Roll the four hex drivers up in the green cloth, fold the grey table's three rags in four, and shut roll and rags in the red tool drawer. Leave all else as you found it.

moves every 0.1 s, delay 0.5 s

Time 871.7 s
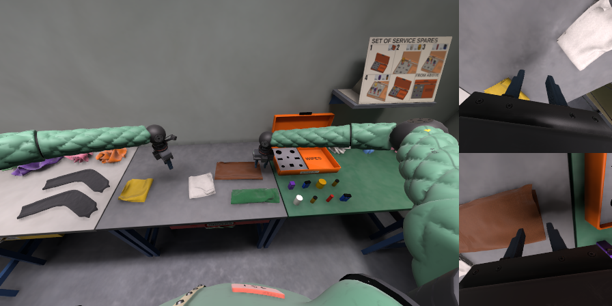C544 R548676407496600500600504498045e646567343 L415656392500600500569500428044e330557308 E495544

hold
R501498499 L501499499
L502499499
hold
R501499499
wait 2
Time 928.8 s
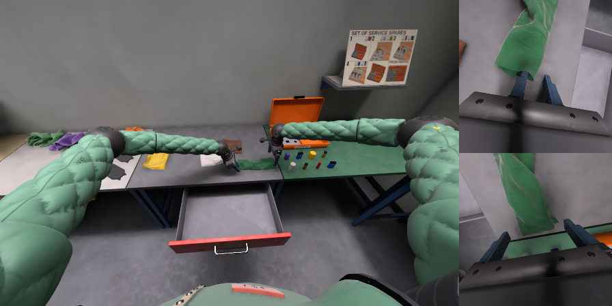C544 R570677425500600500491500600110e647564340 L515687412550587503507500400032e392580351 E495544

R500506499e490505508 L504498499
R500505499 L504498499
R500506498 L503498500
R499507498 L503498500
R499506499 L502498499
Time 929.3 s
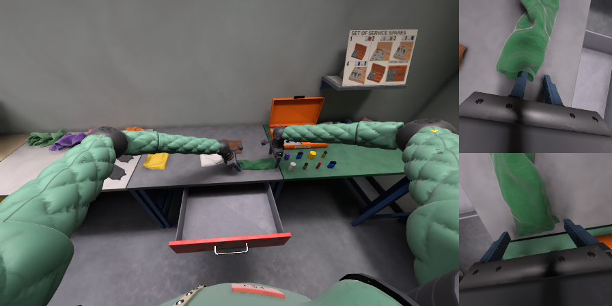C544 R572681425500600500489500599110e647566340 L517687413550586503507500400032e393581351 E495544

R499505500 L502498499
R500505499 L502499499
R500504499
R500502499 L501498499
R499501499
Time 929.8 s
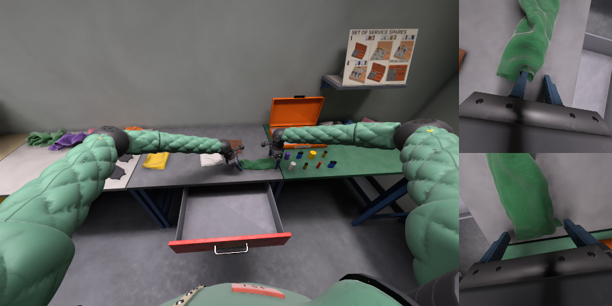C544 R572685425500600500489500599110e645567341 L519686413550586503507500400032e395580352 E495544

hold
hold
hold
hold
hold
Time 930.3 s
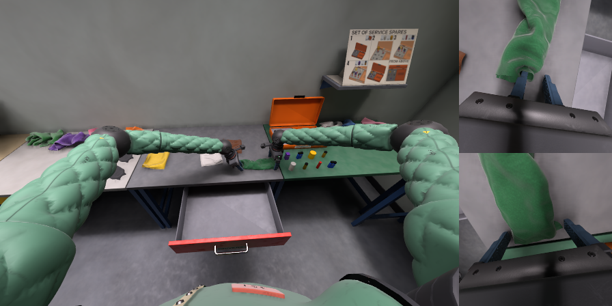C544 R572687425500600500489500599110e645569341 L520686413550586503507500400032e395581352 E495544

L498499499
L496499498
L493499498
L491498498
L488498498
L486498497e497504498
L485499497
L485498498500500501522
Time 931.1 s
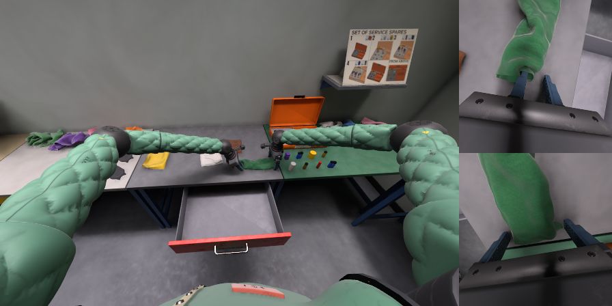C544 R572688425500600500489500599110e645569341 L519686413550587503507500400032e394581351 E495544

L482496500500500505500
L480492503500500509540
L482488507499500512540
R500498498 L488488509499500512540
L494487511499500512525e525483512
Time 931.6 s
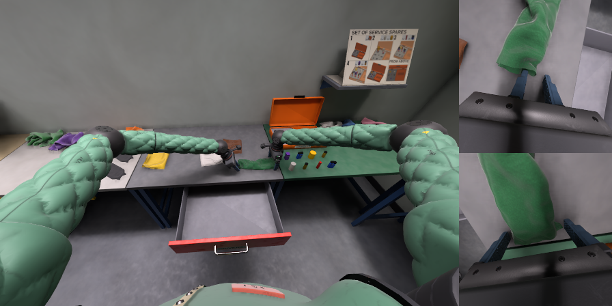C544 R572688425500600500489500599110e645569341 L513687413550587503507500400032e389580350 E495544

L498490511499500510512
L501491510500500508500
R499498499 L500495506500500505500
hold
L499497499
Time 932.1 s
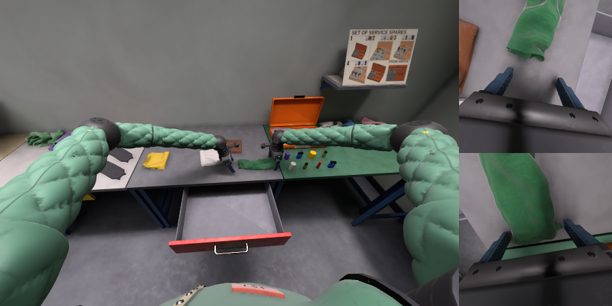C544 R572688425500600500489500599110e645569341 L505683416535594503507500400102e393569353 E495544

hold
hold
L502499500500500501500
L505499500500500502500
L509499501500500503500
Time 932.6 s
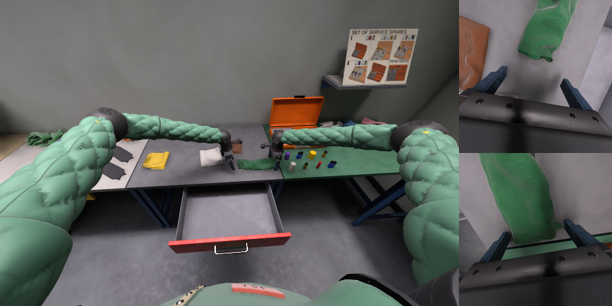C544 R572688425500600500489500599110e645569341 L505680420526597502507500400109e398566356 E495544

L511500502500500505500
R499499499 L514501502500500507500
L515502501500500507500e537504508
R499499499 L514504501500500507500
R499499499 L512505501500500508497
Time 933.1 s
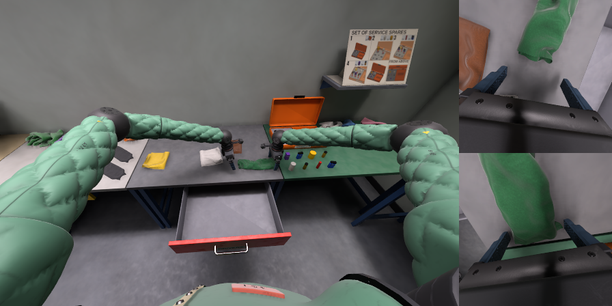C544 R572688425500600500489500599110e645569341 L507680420524597502507500400109e401565357 E495544

R499500498 L509507500499500508500
R499500498 L508507500499500507500
R500500498 L506510499500500506500
L504510499501500505497
R500499498 L502508499500500504500
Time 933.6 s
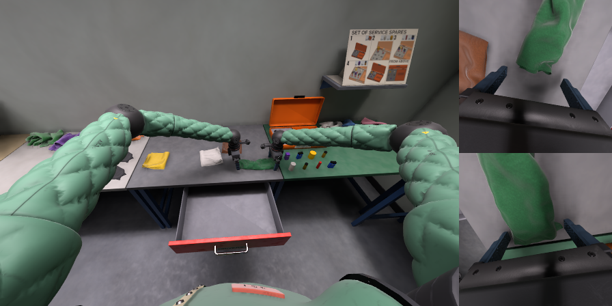C544 R572688425500600500489500599110e644569341 L514683421513599501507500400109e415565360 E495544

R499499499 L500504500
L500501498
hold
hold
hold
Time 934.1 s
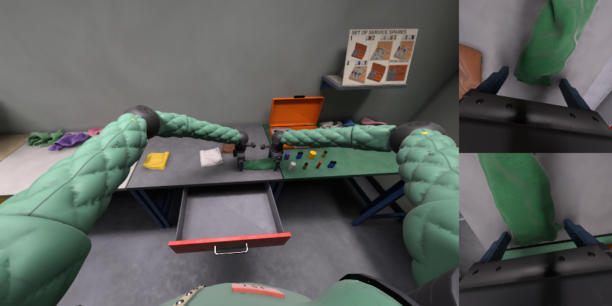C544 R572689424500600500489500599110e644569341 L517688422501600500507500400103e425567361 E495544

R500499499500500500492 L500499499500500500493
hold
hold
hold
hold
hold
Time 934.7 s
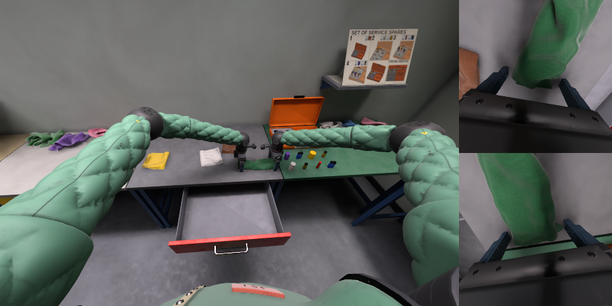C544 R572689424500600500489500599110e644569341 L518689422500600500507500400103e426568361 E495544

R499499498500500500490 L499498499500500500492
R499499498500500500490
hold
hold
R499499499500500500493 L499498499501500500493
hold
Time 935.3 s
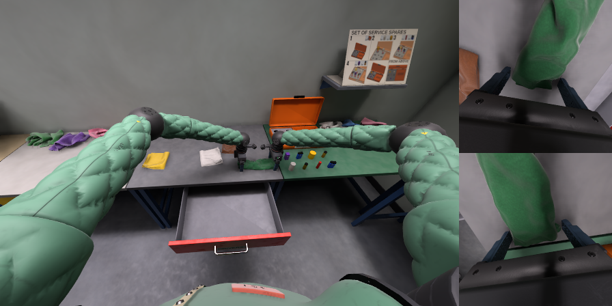C544 R572689424500600500490500599092e644569341 L518689422500600500507500400096e427568361 E495544

hold
hold
R499499499500500500492 L499499499500500500493
hold
hold
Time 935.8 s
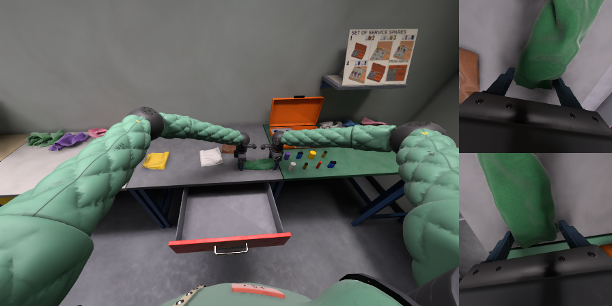C544 R572689425500600500490500599085e644569341 L518689422500600500507500400081e426568361 E495544

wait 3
R499499498500500500503
R499499498500500500503
hold
R500499499500500500497 L499498499500500500497
L499498499500500500490
L499498498500500500505
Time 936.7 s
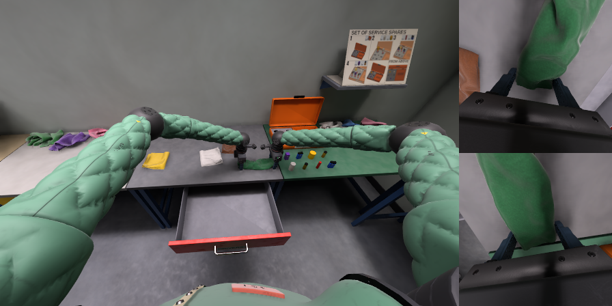C544 R572689425500600500490500599077e644570341 L518689422500600500507500400074e426568361 E495544

L500498498500500500509
hold
hold
hold
R499499498500500499492 L499499499500500500490
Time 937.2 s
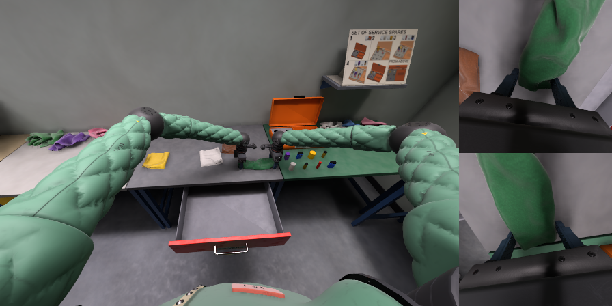C544 R572689425500600500490500599077e644570341 L518689422500600500507500400065e426568361 E495544

L499499499500500500490
L499498499500500500503
Le510506500
R500499499500500500492 L499498499501500500490
L499498499501500500490
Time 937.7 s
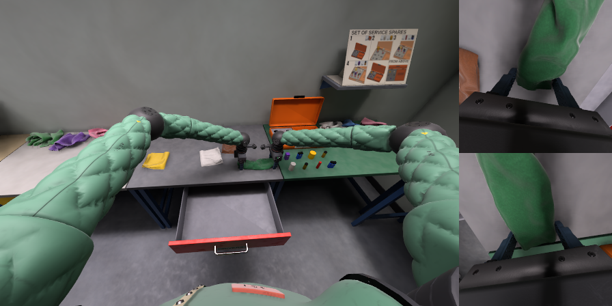C544 R572689424500600500490500599077e644569341 L518689422500600500507500400065e427568361 E495544

L499498499500500500490
hold
hold
L499499499
R499499499500500500492 L499499499500500500494
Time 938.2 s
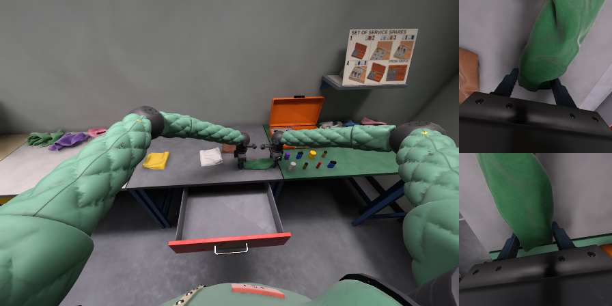C544 R572689424500600500490500599061e644569341 L518689422500600500507500400067e427567361 E495544

hold
L499498499500500500494
hold
R500499499500500500493 L499498499501500500491
hold
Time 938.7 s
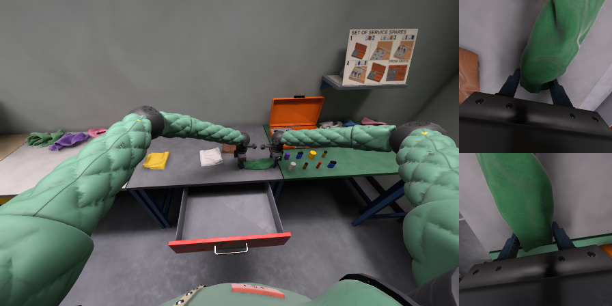C544 R572689424500600500490500599061e644569341 L518689422500600500507500400057e427567361 E495544

hold
hold
hold
hold
R499499498500500500491 L499498499500500500494
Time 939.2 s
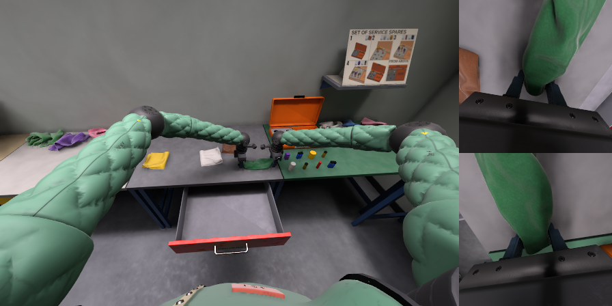C544 R572689424500600500490500599046e644569341 L518689422500600500507500400042e427567361 E495544

hold
L500499499
R500499499500500500503
R500499499500500500493 L500498498500500500491
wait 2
R499499499500500500490
hold
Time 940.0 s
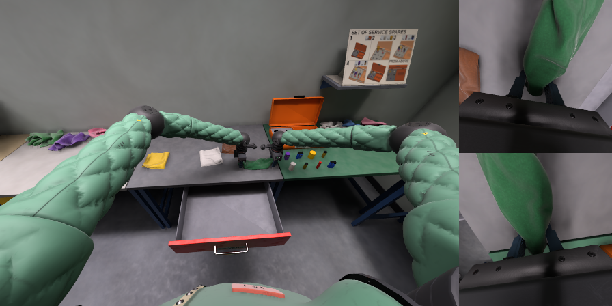C544 R572689424500600500490500599037e644570341 L518689422499600500507500400036e427567361 E495544

R499499499500500500509
L499499499500500499503
hold
hold
hold
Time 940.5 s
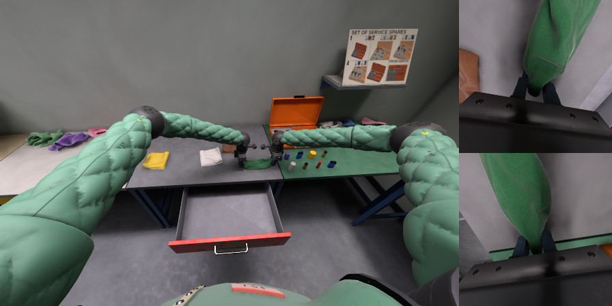C544 R572689424500600500490500599022e644570341 L518689422499600500507500400027e427567361 E495544

R499499499500500500490 L500498499500500500490
R499499499500500500490 L500498499500500500490
R499499499500500500490 L499498499500500500490
hold
R499499498500500500493 L499498499500500500492
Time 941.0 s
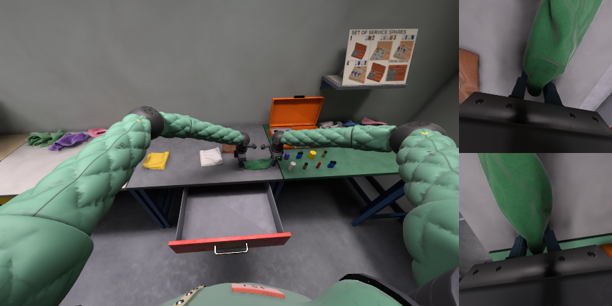C544 R572689424500600500490500599031e644570341 L518689422500600500507500400030e427567361 E495544

hold
hold
hold
R499499499500500500494 L500499499501500500495
hold
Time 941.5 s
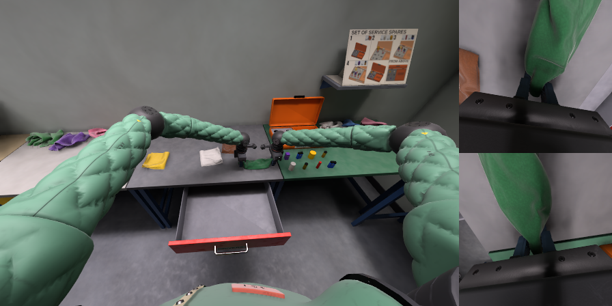C544 R572689425500600500490500599015e644570341 L518689422500600500507500400013e427567361 E495544

L500498499500500500500
L499498499
R499499499500500500494 L499499499500500500495
L499499499500500500495
R499499498500500500495
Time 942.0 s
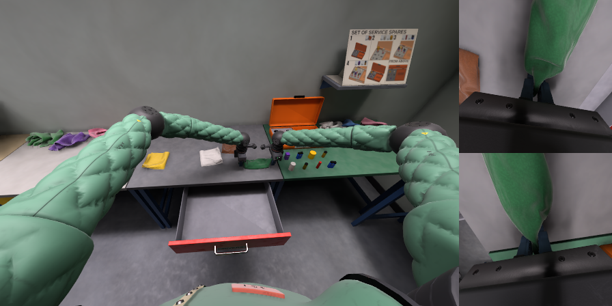C544 R572689424500600500490500599012e644570341 L518689422500600500507500400009e427567361 E495544

R499499498500500500495
hold
hold
hold
hold
hold
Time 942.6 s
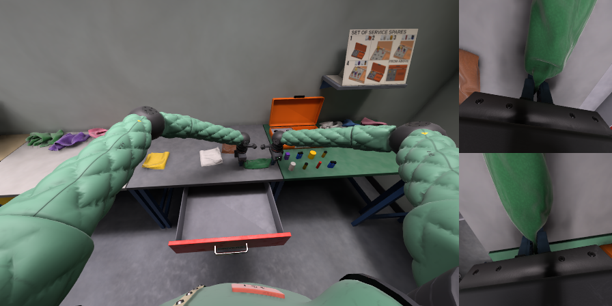C544 R572689424500600500490500599009e644570341 L518689422500600500507500400007e427567361 E495544

hold
R500498499 L499497498
R500496499500501500500 L499496498
R501493500 L498493498
R501490501500502500500 L498491497
R500489501500502500500 L497488497
R500488500500502500500 L498487498
R500487499 L498487499
R500487499e494496506 L498487499
R499487499e493497506 L498487498e505499501
R498486500 L497487499
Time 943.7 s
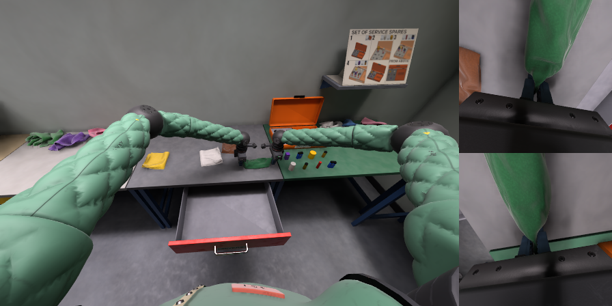C544 R572687425500600500492500600009e645568340 L518687421500600500507500400007e425565361 E495544

R498486499 L498486499
R499487498 L498487499
R499488498 L498487499
R499490499 L498490498
R499492499 L499492499
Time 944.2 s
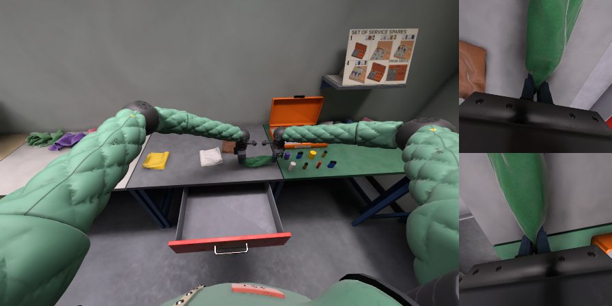C544 R572681425499600500493500600009e646565340 L517681421500600500507500400007e424561362 E495544

R499494499 L499494499
R499496499 L499496499
hold
hold
hold
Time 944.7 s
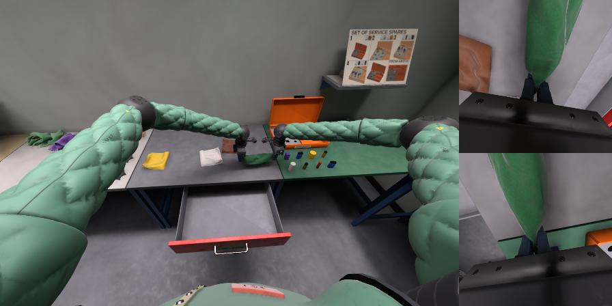C544 R572676425499600500493500600009e648563339 L516676421500600500507500400007e422558362 E495544

R498497497 L497498498
R495497496 L495497496
R491496493 L491496493
R487495490 L487495490e494502499
R484494487 L483494487e491499499
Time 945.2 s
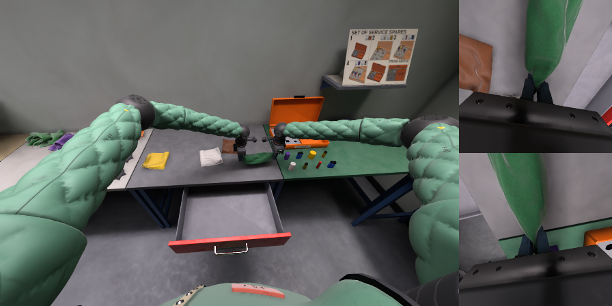C544 R572676425499600500493500600009e648563339 L516675421500600500507500400007e422558362 E495544

R482494486 L482494486e488499498
R480495484 L481495484e488499498
R481495483 L480496483e485501497
R481496482 L481495483e486500497
R481498481 L480498482
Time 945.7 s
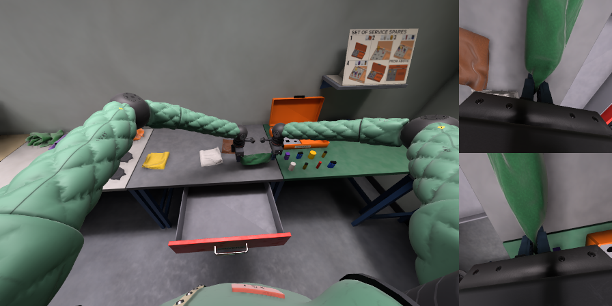C544 R567674422500600500493500600009e648563339 L512674418500600500507500400007e416555361 E495544

R479498481 L480497481
R479499479 L479499479
R478498478e489503509 L478498478
R478498477 L477498477e483499495
R477498476 L477498475e484497495
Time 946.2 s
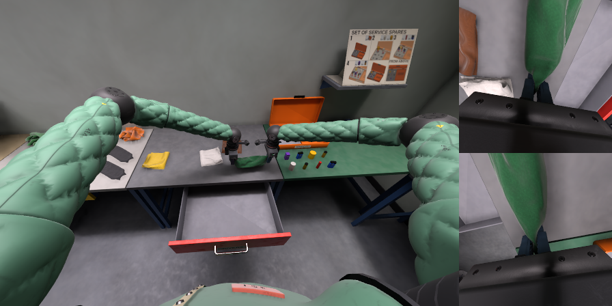C544 R558673414500600500493500600009e647562340 L502673410500600500507500400007e406551359 E495544

R478498475 L478498475
R478498474 L478499474
R479499474 L479499474
R480498474 L480498474
R481499474 L481498474
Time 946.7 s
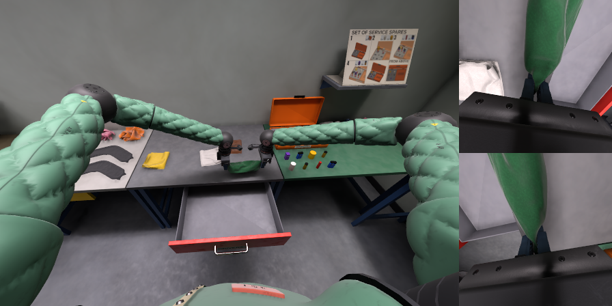C544 R548673403500600500493500600009e645562343 L492673399500600500507500400007e395546356 E495544

R483498475 L483498475
R486498476 L486499476e485510493
R488499476e496505503 L487500475e480518490
R489501475e492504505 L488502475501500500500e481517492
R488503474501500500500 L488503474
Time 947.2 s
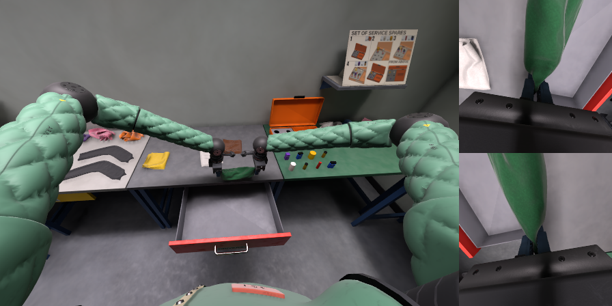C544 R537673390499600500493500600009e643564344 L482673387500600500507500400007e384545352 E495544

R489505473 L490506473501500500500
R491508473501500500500 L491508473
R492509475501500500500 L492509475501500500500
R493511478501500500500 L492510478
R493511481501500500500 L494512481501500500500e493519495
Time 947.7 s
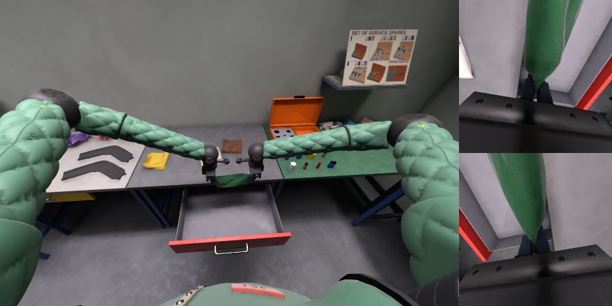C544 R531674378500600500493500600009e641565345 L476674375500600501507501400007e374548347 E495544

R495512487502500500500 L496512488502500500500e492528493
R497513492502500500500 L497514492502500500500e493526494
R498515496503500500500 L497515496503500500500e499521497
R499519498504500500500 L499518497504500500500e503517500
R499522498505500500500 L499522498505500500500e506519501
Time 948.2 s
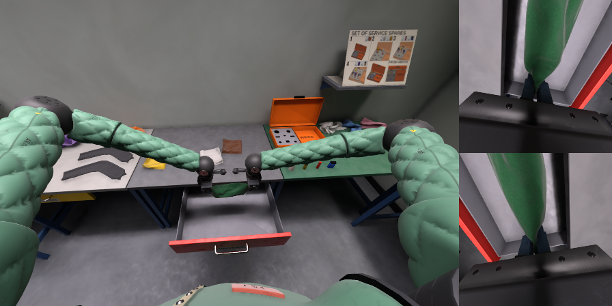C544 R527679367499600502493498600009e640571345 L472679364500600503507503400007e369553344 E495544

R499523499505500500500 L499523499505500500500e507520501
R499525499504500500500 L499525499504500501500e507521501
R499525499504500501500 L499525499504500501500e508522501
R499525499505500501500 L499525499505500500500e507521500
R500524499505500500500 L499524499505500500500e506522499
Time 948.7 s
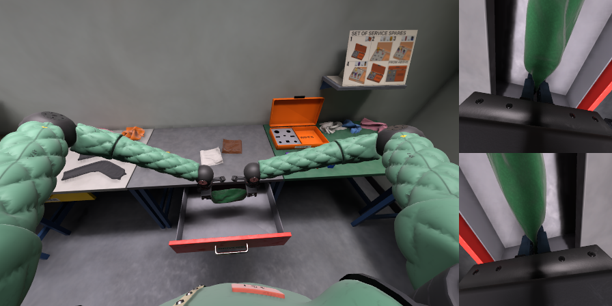C544 R527689365499600508493492599009e638577345 L471689362500600508507508401007e368563342 E495544

R499520500505500500500 L499521500505500500500e501527494
R499519501504500500500 L499519501504500500500e496532489
R499517503504500500500 L499517502504500500500e497528490
R499516504505500501500 L499516504505500500500e502520495
R499516506505500501500 L499516505505500500500e506517498
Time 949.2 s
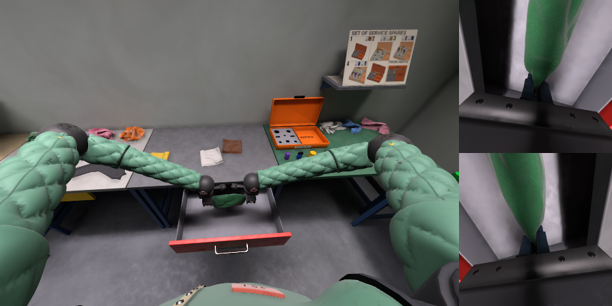C544 R526702365499599515493484599007e636585345 L471702362499599516507516401007e370573342 E495544

R500516506504500500500 L499516507505500500500e507513500
R499514508504500500500 L499515508504500500500
R499514509504500500500 L499514508504500500500
R499511508504500500500 L499511508504500500500
R499508507504500500500 L499509507504500500500
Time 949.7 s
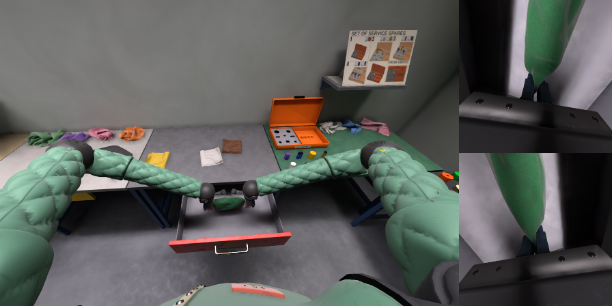C544 R526712368498597523494477597007e634592344 L471712364498597523506523403007e370585338 E495544

R499505505e493504503 L499506505
R499503503e494502503 L499503503
R499501501501500500500e495501503 L499500501501500500500
hold
hold
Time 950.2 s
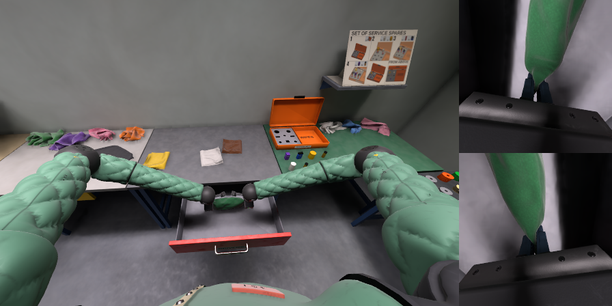C544 R526719372498596529494471595007e631596343 L470719368498596530506530405007e372591338 E495544

hold
hold
hold
hold
hold
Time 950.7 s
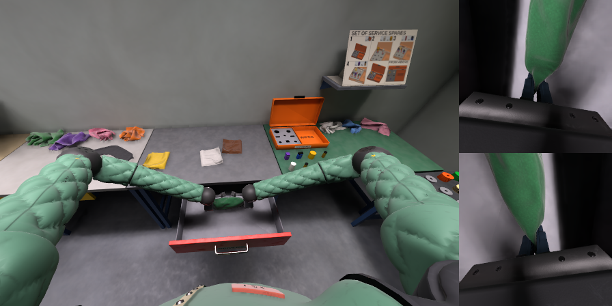C544 R526720373498595530494470595007e630597344 L470720369498595531506531405007e372592338 E495544

R500498499
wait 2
R500500500 L500500500
R499501502501500500500 L500502501
R499504504 L499504504501500500500
R499506505501500500500 L499506506
